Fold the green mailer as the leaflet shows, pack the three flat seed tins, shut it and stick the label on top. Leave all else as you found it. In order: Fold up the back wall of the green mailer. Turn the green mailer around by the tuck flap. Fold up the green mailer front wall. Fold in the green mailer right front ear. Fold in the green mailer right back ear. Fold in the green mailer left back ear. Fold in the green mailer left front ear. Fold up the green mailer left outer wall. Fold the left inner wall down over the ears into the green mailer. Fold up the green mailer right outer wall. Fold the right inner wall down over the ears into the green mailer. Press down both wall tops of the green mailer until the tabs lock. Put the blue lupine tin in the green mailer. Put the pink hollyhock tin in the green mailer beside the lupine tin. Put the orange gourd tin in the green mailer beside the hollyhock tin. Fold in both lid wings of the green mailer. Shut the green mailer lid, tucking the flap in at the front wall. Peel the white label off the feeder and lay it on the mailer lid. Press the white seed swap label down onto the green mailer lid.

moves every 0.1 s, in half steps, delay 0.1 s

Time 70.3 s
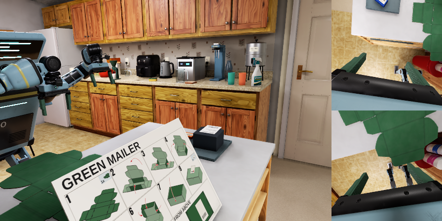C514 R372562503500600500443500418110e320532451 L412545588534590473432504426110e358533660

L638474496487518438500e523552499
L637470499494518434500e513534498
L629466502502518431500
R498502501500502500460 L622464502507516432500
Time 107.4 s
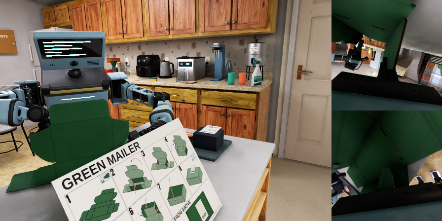C514 R389607477548586483413549499000e288547476 L440597462410526464538503408002e491567558

R501504513
R499478471
R500450433503498499500
R494432417
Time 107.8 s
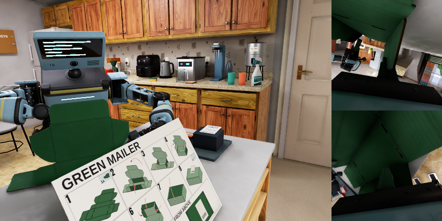C514 R390602473547586482412548498000e288545476 L440597462411526463539503408002e491567558

R484432419506500496500
R474450433520506489500
R468472443536510483500e461514509
R470492452548512479500
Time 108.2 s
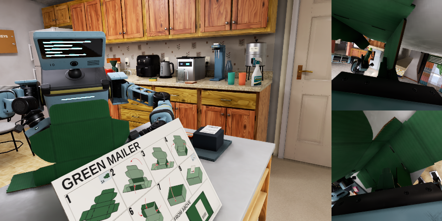C514 R385591458553585493416553508000e281544478 L441597462411526463539503408002e491567558

R475502457553514477500
R478508460556514476500
R478506460557514474500
R476504459557514474500
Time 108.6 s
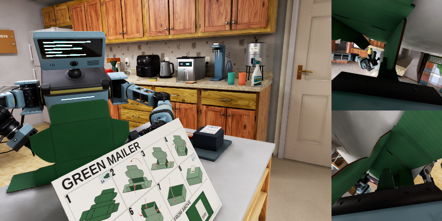C514 R379592448568571520429557540000e277554479 L441597462411526463539503408002e491567558

R478502456556514476500
R485504448553514477500
R495506441547512481500
R509512439529508488500
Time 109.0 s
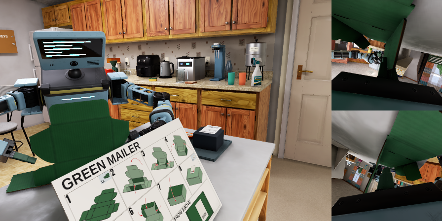C514 R376593437581547536443547567000e284564477 L440597462411526463539503408002e491567558

R523514440
R529514443
R527538468
R520572500
